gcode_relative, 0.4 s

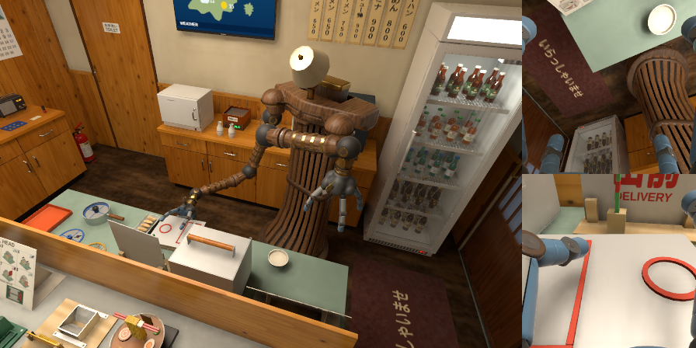R 848 -225 53, 82 56 -15, 31 -64 -70, 58, tips 0 -45 179, 110 0 179, 0 33 190, -31 3 189. L 485 520 543, -1 0 -100, 77 -64 0, 195, tips 0 110 179, 110 0 179, 0 -110 179, -110 0 179. Base. Camera 1279 912 1319, -56 -58 -60, -74 68 3

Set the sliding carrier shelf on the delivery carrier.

T1 G91 G1 X0.5 Y0.9 Z0.2 A0.0 B0.0 C0.0 S47.6
T1 M100 (thumb) 0.0 11.5 2.0
